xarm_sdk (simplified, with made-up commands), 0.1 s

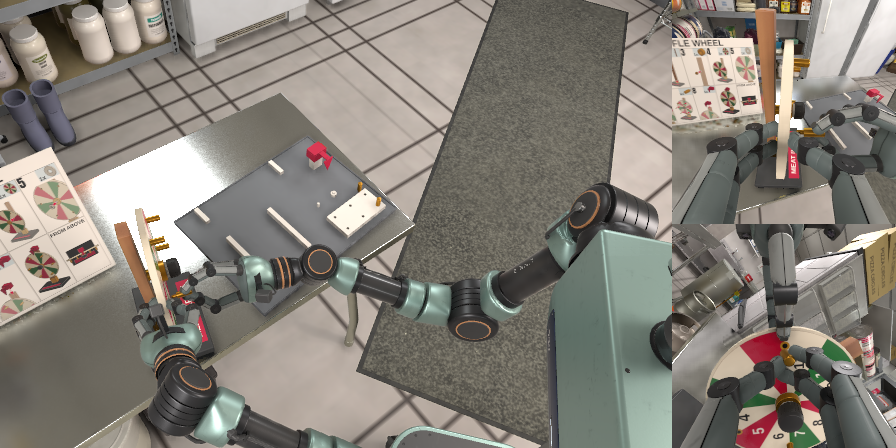R 717 -79 253, 86 50 8, 19 -46 87, 0, tips 0 -6 143, 12 13 147, -12 -2 143. L 743 -31 272, 49 -72 -49, -83 -56 1, 6, tips 0 11 145, 12 -12 147, -12 -12 147. Base. Camera 438 333 1127, 6 -58 -81, -98 -20 8
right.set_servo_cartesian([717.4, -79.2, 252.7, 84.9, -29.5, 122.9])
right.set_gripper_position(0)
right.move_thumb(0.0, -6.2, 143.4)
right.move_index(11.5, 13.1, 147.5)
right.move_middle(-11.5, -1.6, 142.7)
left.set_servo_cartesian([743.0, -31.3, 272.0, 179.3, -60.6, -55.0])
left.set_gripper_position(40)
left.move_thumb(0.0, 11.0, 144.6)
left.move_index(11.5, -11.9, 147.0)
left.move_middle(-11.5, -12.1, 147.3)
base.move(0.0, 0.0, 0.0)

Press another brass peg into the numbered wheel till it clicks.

right.set_servo_cartesian([721.5, -77.0, 252.3, 84.9, -29.5, 122.9])
right.move_thumb(0.0, 12.6, 132.9)
right.move_index(11.5, -8.6, 138.0)
right.move_middle(-11.5, -9.5, 138.5)
left.set_servo_cartesian([742.6, -31.4, 272.3, 179.1, -60.6, -55.0])
left.set_gripper_position(0)
left.move_thumb(0.0, -10.9, 132.7)
left.move_index(11.5, 5.2, 139.9)
left.move_middle(-11.5, 7.7, 138.5)
